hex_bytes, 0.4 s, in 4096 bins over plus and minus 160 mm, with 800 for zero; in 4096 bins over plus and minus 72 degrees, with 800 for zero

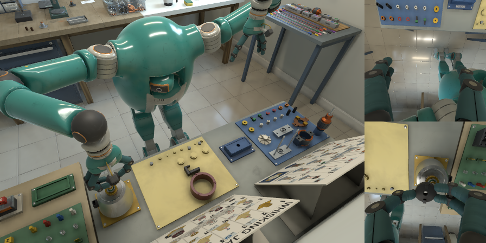R -196 573 309, 0 100 1, -81 0 -59, 31, tips 0 -25 129, 12 23 130, -12 23 130. L 273 435 803, 0 100 0, -89 0 -46, 126, tips 0 75 145, 12 -74 147, -12 -74 147. Base. Camera 709, 1 72 69, 100 -1 0

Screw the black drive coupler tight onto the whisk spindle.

7EB8B88727FA7F8687DEA800800800800800800800800800800800800800800800000800800800800800800800800800800800800
